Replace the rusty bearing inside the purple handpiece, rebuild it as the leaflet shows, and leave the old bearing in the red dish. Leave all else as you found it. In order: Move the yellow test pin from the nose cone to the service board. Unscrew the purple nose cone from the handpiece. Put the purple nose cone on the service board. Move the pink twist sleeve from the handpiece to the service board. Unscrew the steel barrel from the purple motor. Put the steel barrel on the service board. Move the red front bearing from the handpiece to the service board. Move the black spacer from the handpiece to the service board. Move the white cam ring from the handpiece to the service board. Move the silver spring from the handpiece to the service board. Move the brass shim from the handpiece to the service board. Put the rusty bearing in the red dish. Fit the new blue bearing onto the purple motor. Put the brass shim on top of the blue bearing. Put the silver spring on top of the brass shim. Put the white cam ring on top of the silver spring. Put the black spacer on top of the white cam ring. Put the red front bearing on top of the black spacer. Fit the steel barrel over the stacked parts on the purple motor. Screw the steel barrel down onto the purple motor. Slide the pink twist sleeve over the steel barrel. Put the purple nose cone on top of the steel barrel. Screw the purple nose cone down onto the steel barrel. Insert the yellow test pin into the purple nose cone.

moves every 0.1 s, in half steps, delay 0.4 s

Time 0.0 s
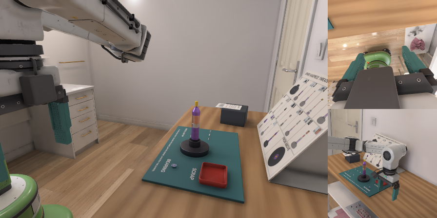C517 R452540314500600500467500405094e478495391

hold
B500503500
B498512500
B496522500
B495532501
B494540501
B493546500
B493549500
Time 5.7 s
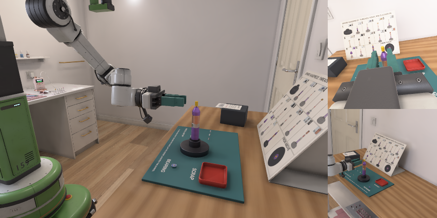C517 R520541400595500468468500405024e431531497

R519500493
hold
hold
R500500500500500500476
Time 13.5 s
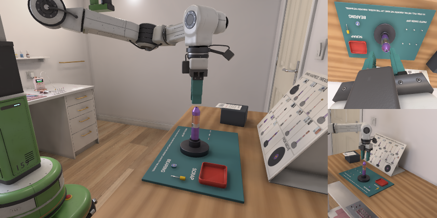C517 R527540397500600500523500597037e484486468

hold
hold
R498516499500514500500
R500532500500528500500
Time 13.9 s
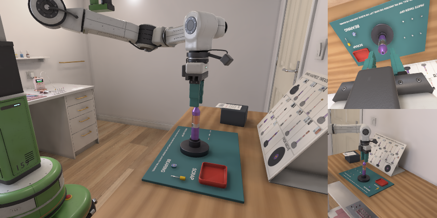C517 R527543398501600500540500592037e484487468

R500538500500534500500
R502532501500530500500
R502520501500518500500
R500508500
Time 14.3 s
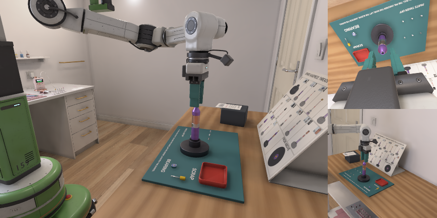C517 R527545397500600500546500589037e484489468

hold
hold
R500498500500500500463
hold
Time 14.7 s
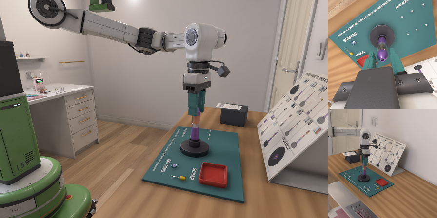C517 R528551398500600500561500579037e483491467

hold
hold
hold
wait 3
R500500500500494500500
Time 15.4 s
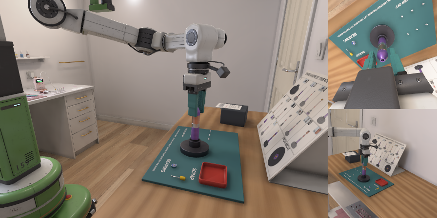C517 R528551398500600500561500579028e483490467

R500500500500454500500e499500502
R500500500500412500500
R500500500500390500500
R498500499500386500500
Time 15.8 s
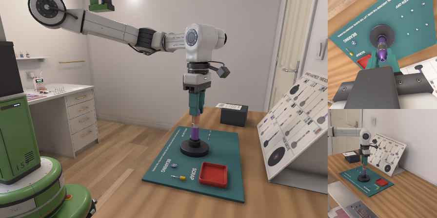C517 R528551398500600500560500580025e483491467

R498500499500386500500e494514501
R498500499500386500500
R500500500500386500500
R500500500500386500500
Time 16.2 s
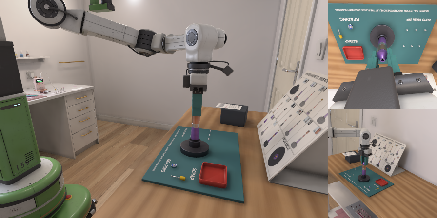C517 R528551398500600500492500600025e483493467

R498500499500386500500e495516497
R498500499500386500500
R498500499500386500500
R500500500500386500500
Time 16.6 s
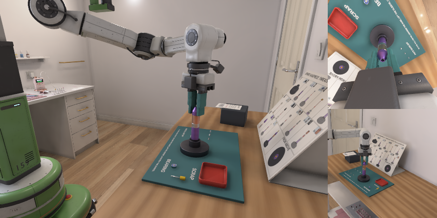C517 R528551398500600500421500561025e481497466

R500500500500386500500
R500500500500386500500e493520493
R500500500498386499500
R500500500498388499500
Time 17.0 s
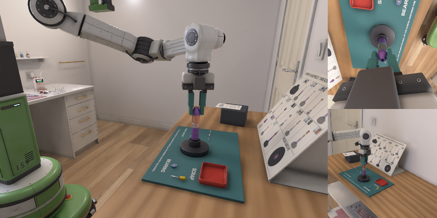C517 R527551398500600500402500482025e480501465

R500500500500386500500
R500500500500386500500e491522487
R500500500500386500500
R500500500500386500500
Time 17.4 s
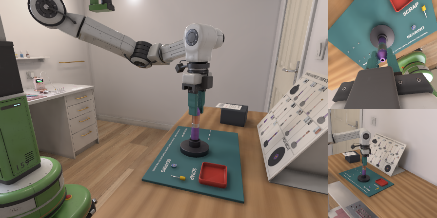C517 R527551398500600500455500411025e478507463

R500500500500386500500e491524485
R500500500500386500500e496508495
R500500500500386500500e498504496
R500500500500386500500e500500500
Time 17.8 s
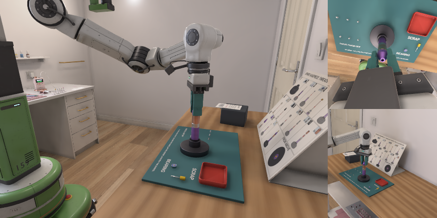C517 R527551398500600500526500404025e476512460

R500500500500386500500e500502500
R500500500500388500500e501500503
R500500500500388500500
R499500502500394500500e490518489
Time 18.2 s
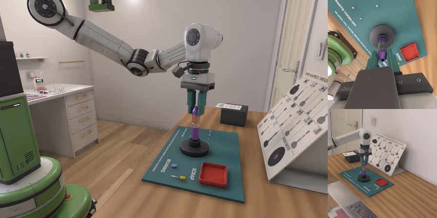C517 R527551397500600500589500455025e476513459

R499500502498432499500
R500500500500474500500
hold
hold
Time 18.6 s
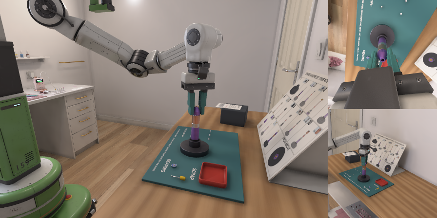C517 R528551397500600500594500533025e475515457

R499500502500500500510
R499500502500500500506
hold
hold
hold
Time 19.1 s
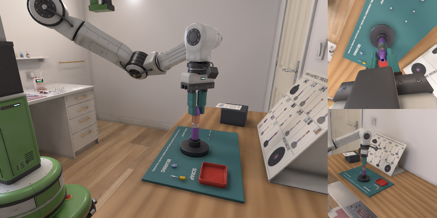C517 R528551397500600500590500544025e474516457

hold
R500498500500508500500
R501498498500548500500e507484512
R499498497501592498500e522450533
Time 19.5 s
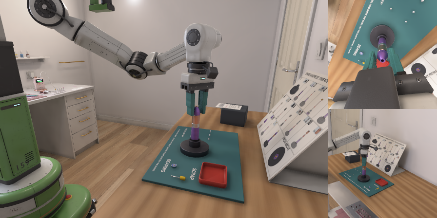C517 R527551398500600500590500544031e474516457

R500498500500616500500e525438540
R501498503500620500500
R499500502500620500500e511468516
R498500499500620500500
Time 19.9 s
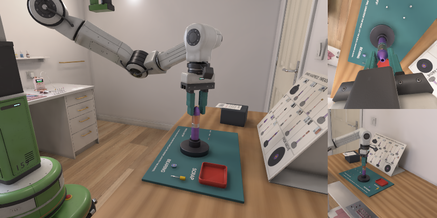C517 R527551397501600500599499511031e477511460

R500498500500620500500
R500498500500620500500e511472509
R499498502502618501500
R500498500500618500500
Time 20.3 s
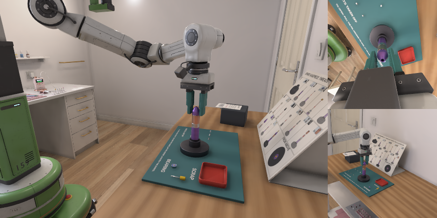C517 R527551398501600500572499431031e479503464

R498500499500620500500
R500500500500620500500e508474505
R500500500502620501500
R500498500500620500500
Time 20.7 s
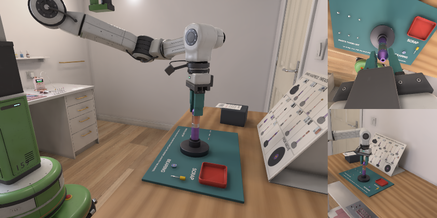C517 R527551398501600500494500400031e481498466

R498498499500620500500
R500498500500620500500e505480503
R500500500500620500500
R500500500500620500500
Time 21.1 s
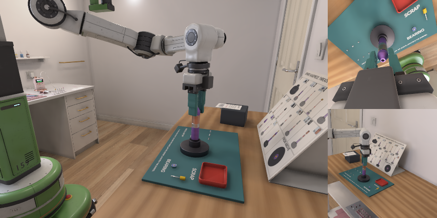C517 R527551397500600500419500441031e482494467

R500498500500620500500e505480503
R500498500500620500500
R500498500501620498500
R497500501500620500500e502484504
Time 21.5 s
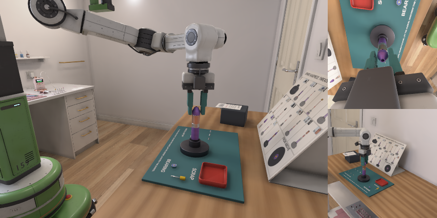C517 R528551398500600500403500524031e483491467

R500500500500620500500
R502498501500620500500
R498500499500620500500e502488501
R498500499500612500500
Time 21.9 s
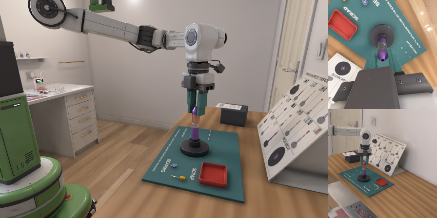C517 R527551397500600500457500590031e484487468

R500498500500570500500
R500498500500526500500
hold
hold
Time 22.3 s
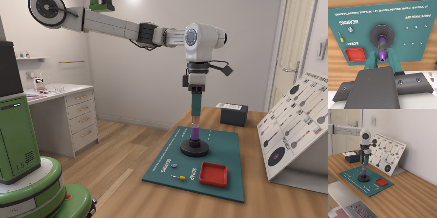C517 R527551397500600500540500592031e485484468

R500500500500500500469
hold
hold
hold
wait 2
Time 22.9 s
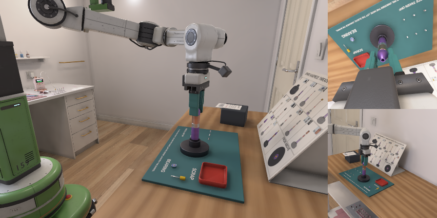C517 R527551397500600500550500586030e485484468

R500498500500492500500
R500498500500452500500
R500498500498408499500e499506502
R500498500498386499500
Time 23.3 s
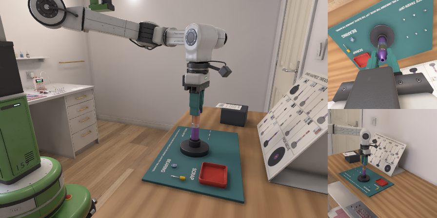C517 R528551398500600500550500586025e485484468

R500498500500380500500
R500498500500380500500e497508501
R500498500500380500500
R500498500500380500500
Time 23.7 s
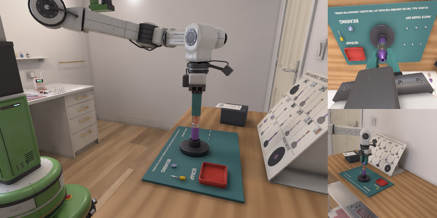C517 R528551398500600500498500600025e484486468

R500498500500380500500e496514500
R500498500498382499500
R500498500498382499500
R500498500500380500500e497514498
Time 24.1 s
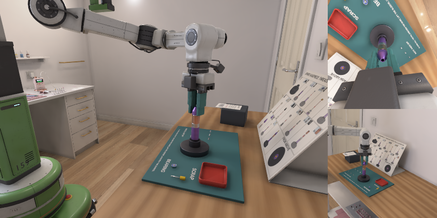C517 R528551398500600500421500562025e484489468

R500498500500380500500
R500498500500380500500
R500498500500380500500e497514498
R500498500500380500500
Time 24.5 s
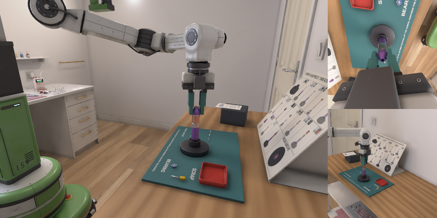C517 R527551398500600500402500480025e483492467

R500498500500382500500
R500498500500382500500
R500498500500380500500e493520496
R500498500500380500500
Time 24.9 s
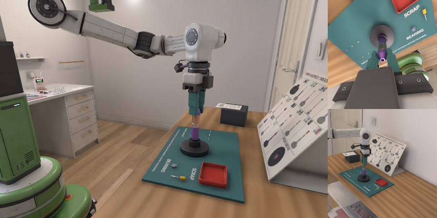C517 R527550398500600500453500412025e482495467

R500498500500380500500
R499498502500380500500e492522495
R499498502500380500500
R500498500500382500500
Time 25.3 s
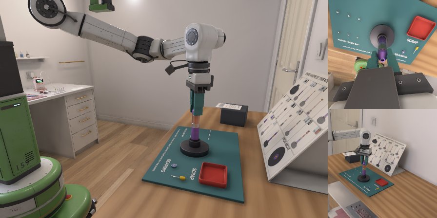C517 R527550398500600500537500407025e480500465

R500498500500382500500e492522490
R500498500500380500500
R500498500500388500500
R500498500500430500500
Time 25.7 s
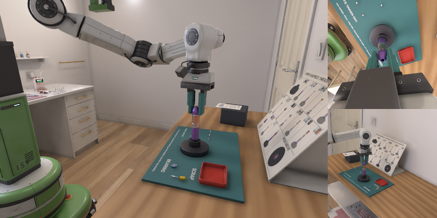C517 R527550398500600500595500468025e479506463

R499498502500472500500
Re502496504
hold
hold
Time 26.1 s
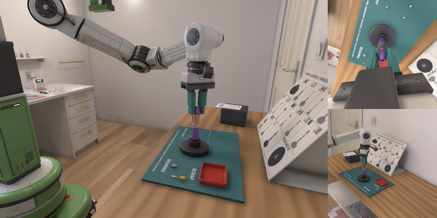C517 R528550398500600500592500540025e477511461

R500498500500502500510
R500498500500502500506
hold
hold
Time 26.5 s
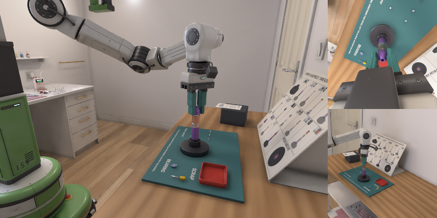C517 R528550398500600500591500542025e477510461

hold
hold
R498500499500508500500
R498500499500548500500
